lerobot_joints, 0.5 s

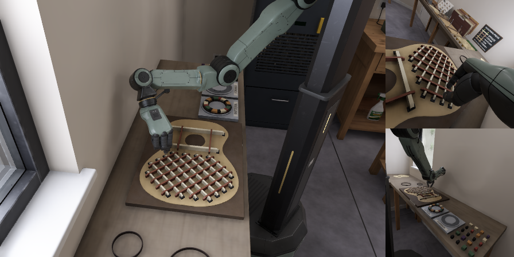R joints -65 40 60 42 -102 -88, 205 599 91, -7 2 -100, -95 32 7, 3, tips 19 40 149, 21 72 150, 8 52 90, -13 49 79. Torso joints 723. Base. Camera -423 1206 865, 50 -61 -61, -75 -66 5
{"j1.pos": -65.3, "j2.pos": 39.7, "j3.pos": 60.2, "j4.pos": 42.0, "j5.pos": -101.7, "j6.pos": -87.8, "grip.pos": 3, "thumb_x.pos": 19.5, "thumb_y.pos": 40.3, "thumb_z.pos": 148.8, "index_x.pos": 21.4, "index_y.pos": 72.3, "index_z.pos": 150.1, "middle_x.pos": 8.1, "middle_y.pos": 52.4, "middle_z.pos": 89.6, "ring_x.pos": -13.4, "ring_y.pos": 48.6, "ring_z.pos": 79.2, "t1.pos": 722.7, "forward.pos": 0.0, "left.pos": 0.0, "turn_left.pos": 0.0}

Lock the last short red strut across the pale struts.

{"j1.pos": -67.7, "j2.pos": 40.6, "j3.pos": 65.3, "j4.pos": 42.8, "j5.pos": -104.6, "j6.pos": -82.0, "grip.pos": 17, "thumb_x.pos": 19.4, "thumb_y.pos": 27.8, "thumb_z.pos": 148.8, "index_x.pos": 20.0, "index_y.pos": 84.4, "index_z.pos": 150.1, "middle_x.pos": 8.1, "middle_y.pos": 52.5, "middle_z.pos": 89.1, "ring_x.pos": -13.4, "ring_y.pos": 49.0, "ring_z.pos": 78.6, "t1.pos": 722.7, "forward.pos": 0.1, "left.pos": 0.0, "turn_left.pos": 0.0}
